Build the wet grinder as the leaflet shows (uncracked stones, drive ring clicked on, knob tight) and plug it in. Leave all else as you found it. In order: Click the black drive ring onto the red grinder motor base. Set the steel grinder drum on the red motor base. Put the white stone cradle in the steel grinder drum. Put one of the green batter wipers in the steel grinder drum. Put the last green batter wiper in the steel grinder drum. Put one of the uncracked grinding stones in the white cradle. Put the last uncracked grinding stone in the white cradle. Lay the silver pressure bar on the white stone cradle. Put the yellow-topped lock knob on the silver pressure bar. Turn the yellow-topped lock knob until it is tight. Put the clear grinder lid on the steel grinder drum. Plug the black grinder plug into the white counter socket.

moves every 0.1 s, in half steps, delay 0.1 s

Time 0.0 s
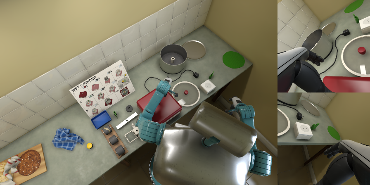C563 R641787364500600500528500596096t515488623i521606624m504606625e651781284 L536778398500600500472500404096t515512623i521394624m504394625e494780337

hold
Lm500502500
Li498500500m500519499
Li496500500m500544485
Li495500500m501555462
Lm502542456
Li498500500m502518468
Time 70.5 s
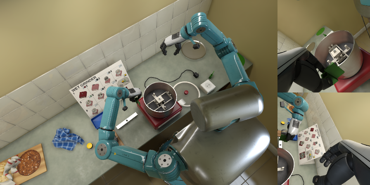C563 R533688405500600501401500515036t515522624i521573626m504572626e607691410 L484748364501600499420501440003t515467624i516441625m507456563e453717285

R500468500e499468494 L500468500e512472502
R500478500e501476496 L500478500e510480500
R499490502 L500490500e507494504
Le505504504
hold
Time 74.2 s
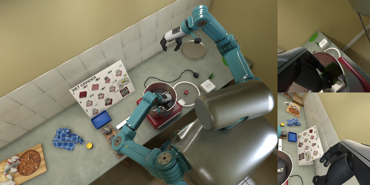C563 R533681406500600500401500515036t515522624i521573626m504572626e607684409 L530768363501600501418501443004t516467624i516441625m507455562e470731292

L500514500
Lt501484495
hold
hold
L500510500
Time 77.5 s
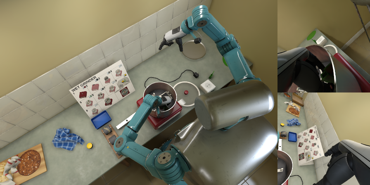C563 R533681406500600500401500515069t515490624i516604624m505545581e607684409 L530777363501600500418501443020t515478625i515428626m507456574e472734291

hold
hold
hold
hold
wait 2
L500472500
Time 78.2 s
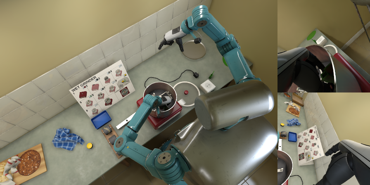C563 R533681406500600500401500515072t516488623i515605623m506544574e607684409 L530777363501600500418501443020t515478625i515428626m507456574e472734291

L500444500
L499430502
L499430502
L500436500
L500448500
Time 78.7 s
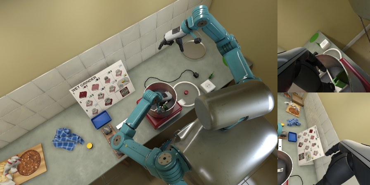C563 R533681406500600500401500515072t516488623i515605623m506544574e607684409 L530762364501600500418501443020t515478625i515428626m507456574e469729294

L500470500
L500490500
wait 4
R500498500 L500500500
R501490498e494496498 L500490500e500488500
R501474498e491484495 L500474500e501474498
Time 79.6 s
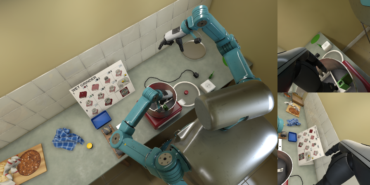C563 R533681406500600500401500515072t516488623i515605623m506544574e607684409 L530757363501600500418501443020t515478625i515428626m507456574e468726296

R501460498e492468494 L500460500e505464497
R501452498e492460494 L501452498e507460498
R500452500e492458494 L500452500e507460498
R499460502e494464495 L500460500e508464496
R499476502e498476496 L500476500e507474495
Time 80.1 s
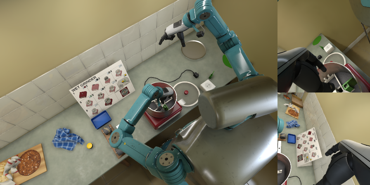C563 R533671405500600500401500515072t516488623i515605623m506544574e605675408 L530746363501600500418501443020t515478625i515428626m507456574e469717295

Re497494497 Le505490497
L500500500
hold
hold
hold
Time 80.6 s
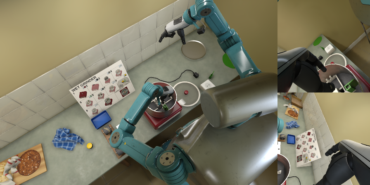C563 R533668406500600500401500515072t515488623i515605623m506544574e604673407 L530743363501600500418501443020t515478625i515428626m507456574e470714295

hold
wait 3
R513518506500502500500t500501501i500494502e529506506
R528538513500504500500t500507501i500486502e552518509
R546558522500506500500t500512501i500482501e566536507 L502500501
R557572526500508500500t500514501i500487500e580548503
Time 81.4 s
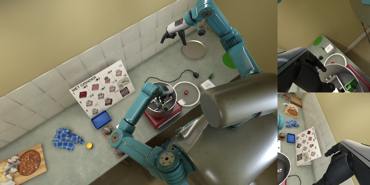C563 R536672407500600500401500516067t515489623i515599625m506544574e610674408 L530743363501600500418501443020t515478625i515428626m507456574e470714295

R561578526500508500500i500489500e588552497
R564580526500508500500i500488500e587552488
R564580526500508500500t500503498i500489500
R564582526498508499500t500508499i500495500
R563582528498508499500t500511500i500497500e584540470
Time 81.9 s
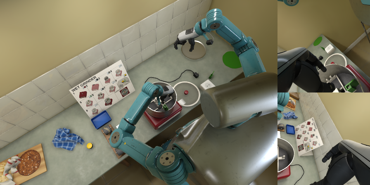C563 R552692414500600501403500524042t516504624i515577625m506544574e633688406 L530743364501600500418501443020t515478625i515428626m507456574e470714295

R563582528500510500500t500512500e583534465
R563580528500510500500t499503500i500495500
R564580526500508500500t500513498i501483497m500500498
R564580526500508500500t500502500i499500500m500499500
R563582528500508500500t500506500i500497500
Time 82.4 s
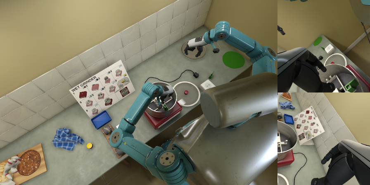C563 R569715421500600500405500531025t515517624i515570625m506544574e656695396 L530743364501600500418501443020t515478625i515428626m507456574e470714295

R563582528500508500500t500498501i500509501m500500501
R563582528500510500500
R564580526500510500500
R564580526500508500500
R563582528501508498500
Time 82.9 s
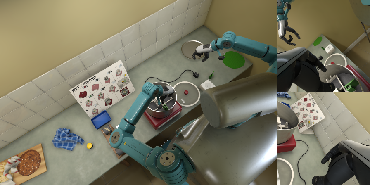C563 R586737428500600500408500539024t515520624i516574625m506543574e672688386 L530743364501600500418501443020t515478625i515428626m507456574e470714295

R563582528500508500500
R564580529500508500500
R564580529500510500500
R564582526501510498500
R562582525501508498500
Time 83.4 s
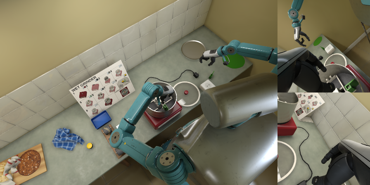C563 R604759436500600500411500546024t515519624i516574625m506543574e676685382 L530743364501600500418501443020t515478625i515428626m507456574e470714295

R563582528500508500500
R563582528500510500500
R563580528501508498500
R563578528501508498500
R555570524500508500500
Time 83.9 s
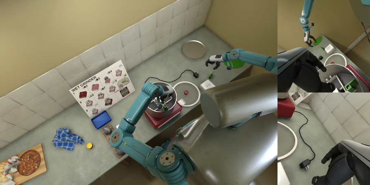C563 R621781443500600500415500553024t515519624i516574625m506543574e675698379 L530743364501600500418501443020t515478625i515428626m507456574e470714295

R546560519500506500500
R533544514501504498500
R522528508
R511512506501502498500
R503504503
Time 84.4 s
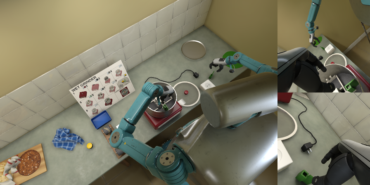C563 R632795447500600500418500557024t515519624i516574625m506543574e668711377 L530743364501600500418501443020t515478625i515428626m507456574e470714295

hold
hold
hold
hold
R502500501
hold
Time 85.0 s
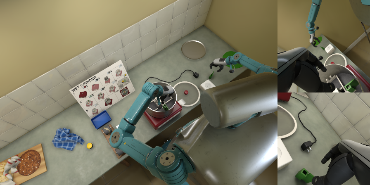C563 R632796448500600500418500558024t515519624i516574625m506543574e668711377 L530743364501600500418501443020t515478625i515428626m507456574e470714295

hold
hold
R494522488
R489544478500502500500
R491548480
R494540488
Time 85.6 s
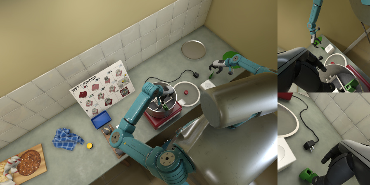C563 R631800446500600500419500558024t515519624i516574625m506543574e666714376 L530743364501600500418501443020t515478625i515428626m507456574e470714295

R498536496
R500536500
R499536502
R499534502
R500520500
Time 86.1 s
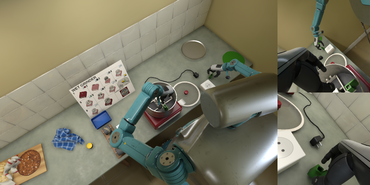C563 R631811444500600500419500558024t515519624i516574625m506543574e659721375 L530743364501600500418501443020t515478625i515428626m507456574e470714295

hold
Rm500500501
Rt500504500i500499500
R500502500t500506500i500496500
hold
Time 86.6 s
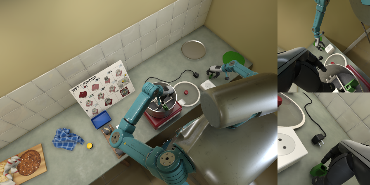C563 R631813444500600500419500558024t515520625i516574625m506543574e656723376 L530743363501600500418501443020t515478625i515428626m507456574e470714295

Rt500505500i500496500
Rt500504500i500496500
Rt500504500
Rt499504500i499497500
Rt499504500i499497500
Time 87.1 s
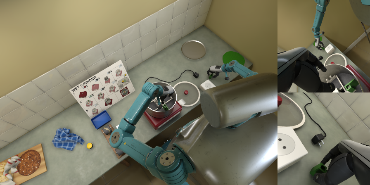C563 R631813444500600500419500558013t516528625i516568625m506543574e656723376 L530743363501600500418501443020t515478625i515428626m507456574e470714295

Rt500504500i500496500
Rt500505500i500496500
Rt500505500i500496500
Rt500500499i500496500
Rt500499499i500496500
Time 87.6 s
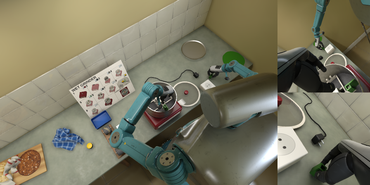C563 R631813444500600500419500558006t515533625i515563625m506543574e656723376 L530743363501600500418501443020t515478625i515428626m507456574e470714295

Rt500505499i500498500
Rt501512498i501493498m500500498
Rt501517495i502487495m500500497
Rt502517494i503485494
Ri503484494m500500497
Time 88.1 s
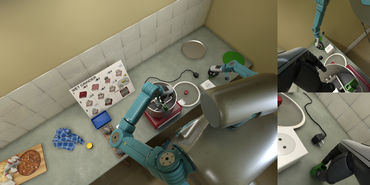C563 R631813444500600500419500558003t515535624i515562625m506544572e656723376 L530743363501600500418501443020t515478625i515428626m507456574e470714295

R500496500m500500497
R500476500i502485495m500500497
R502456501m500500497
R500444500e552456499
R500442500m500500497e550450502
